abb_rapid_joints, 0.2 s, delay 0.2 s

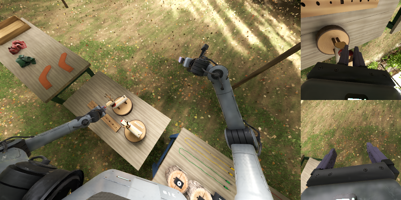R joints 52 20 -42 81 -43 -54 -96, 733 -99 1354, 75 16 -64, 10 -99 -13, 94. L joints -16 61 -35 94 2 -37 22, 353 491 994, 49 25 -84, 50 71 50, 17. Torso joints 762. Base. Head 15 69. Camera 214 14 1870, 35 9 -93, 26 -97 0
T_ROB_R: MoveAbsJ [52.3,20.4,-41.6,80.6,-42.9,-54.1,-96.1], vmax, fine, tool0;
T_ROB_R: g_MoveTo 94.0;
T_ROB_L: MoveAbsJ [-16.0,61.3,-35.1,94.3,1.5,-36.9,22.4], vmax, fine, tool0;
T_ROB_L: g_MoveTo 17.4;
Set_torso [762.4];
Set_base [0.0,0.0,0.0];
Set_head [15.0,68.8];

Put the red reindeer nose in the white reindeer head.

T_ROB_L: MoveAbsJ [-15.7,61.1,-35.1,94.3,1.4,-37.1,22.3], vmax, fine, tool0;
T_ROB_L: g_MoveTo 16.2;
